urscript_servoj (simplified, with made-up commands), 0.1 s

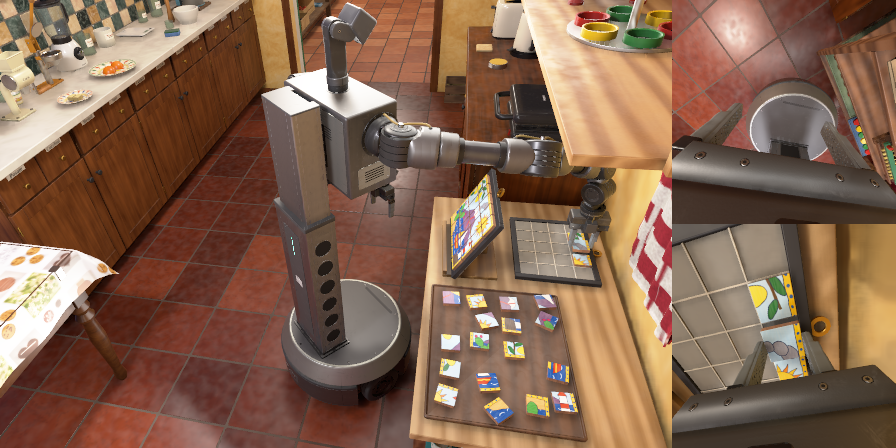R joints 84 42 -119 42 -63 20 -129, 581 -569 767, 0 0 -100, 70 -72 0, 49. L joints -9 5 -31 116 -1 -105 33, 295 116 643, 0 0 -100, 0 -100 0, 110. Torso joints 695. Base. Camera -652 -1136 1826, 39 68 -63, 83 -55 -7
right: servoj([1.4641, 0.7389, -2.0696, 0.7251, -1.1070, 0.3551, -2.2473])
right: rq_move(141)
left: servoj([-0.1644, 0.0948, -0.5485, 2.0178, -0.0217, -1.8286, 0.5769])
left: rq_move(0)
set_torso([0.695])
set_base([0.000, 0.000, 0.0000])

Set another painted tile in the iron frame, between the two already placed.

right: servoj([1.4489, 0.7294, -2.0727, 0.7053, -1.0953, 0.3634, -2.2489])
right: rq_move(152)
set_base([0.000, 0.000, -0.0002])
